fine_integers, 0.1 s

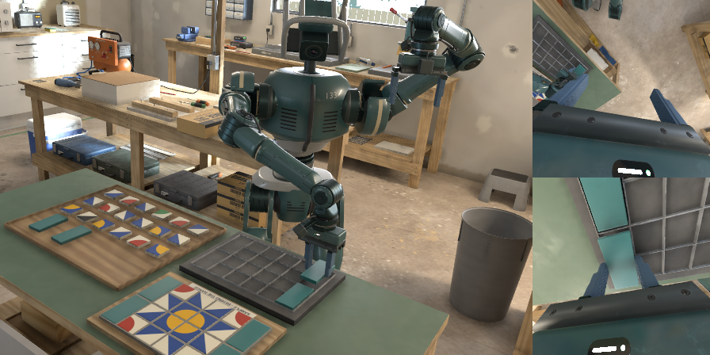R 538 1 51, 0 1 -100, -61 -79 -1, 47. L 349 242 458, 1 0 -100, 0 100 0, 110. Base. Camera 1681 -238 750, -93 7 -37, 5 100 7
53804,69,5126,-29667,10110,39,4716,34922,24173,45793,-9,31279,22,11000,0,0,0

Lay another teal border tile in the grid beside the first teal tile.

53890,20,4627,-29672,10110,36,3017,34928,24150,45776,-10,31280,21,11000,3,-1,0
